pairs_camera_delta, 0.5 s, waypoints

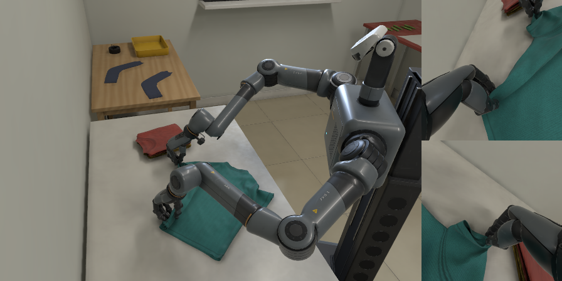R -140 86 1360, -1 81 58, -100 1 -3, 0, tips 16 38 125, 24 51 125, 6 50 126, -13 47 121. L -133 253 1130, 13 86 50, 85 16 -50, 13, tips 17 -30 123, 25 -59 124, 6 -60 125, -14 -60 121. Base. Camera 1671, 2 -81 -58

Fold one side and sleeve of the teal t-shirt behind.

R: grip=+1 thumb thumb_x=+3 thumb_y=+19 thumb_z=-6 index index_x=-1 index_y=-9 index_z=-4 middle middle_x=+0 middle_y=-5 middle_z=-3 ring ring_x=+0 ring_y=+0 ring_z=+0 | L: grip=-13 thumb thumb_x=+0 thumb_y=-6 thumb_z=+0 index index_x=+0 index_y=+8 index_z=+0 middle middle_x=+0 middle_y=+9 middle_z=+0 ring ring_x=+1 ring_y=+11 ring_z=+0 | base forward=+0 left=+0 turn_left=+0.0
